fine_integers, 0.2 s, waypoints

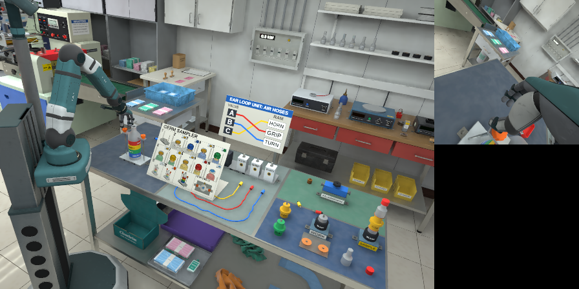R 329 404 1033, 0 0 -100, 58 81 0, 40, tips 24 19 124, 24 74 125, 6 75 125. Base. Camera 334 -1233 1786, 29 83 -47, 95 -29 9
32925,40358,103299,9596,29899,-57,4042,2416,1912,12432,2373,7450,12543,648,7460,12493,0,0,0

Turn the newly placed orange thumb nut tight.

33844,40345,103282,9726,29856,-61,2944,1379,3047,12288,2442,7512,12586,645,7513,12489,3,0,-2
